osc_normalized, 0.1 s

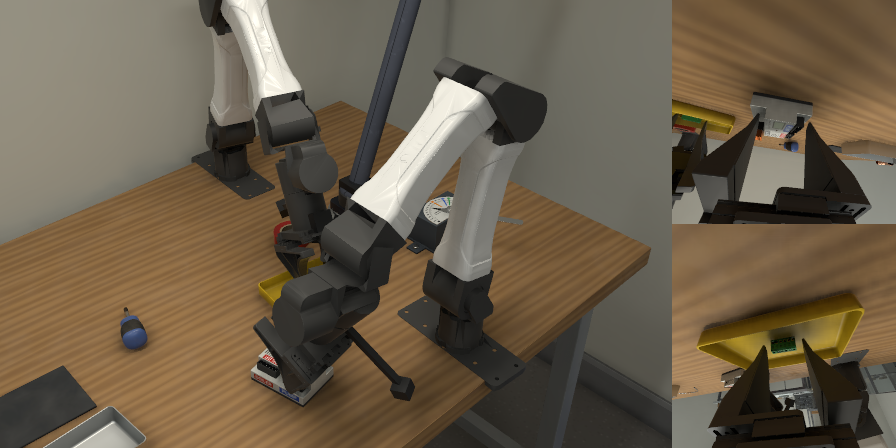R 157 83 20, 9 49 -86, -99 15 -1, 46. L 293 241 31, 16 -58 -80, 96 27 0, 61. Camera 747 864 812, -52 -64 -57, -78 63 0

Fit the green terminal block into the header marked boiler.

[0.000, -0.001, -0.004, 0.000, 0.000, 0.000, -0.23, -0.001, -0.004, 0.000, -0.009, 0.004, -0.003, -0.17]
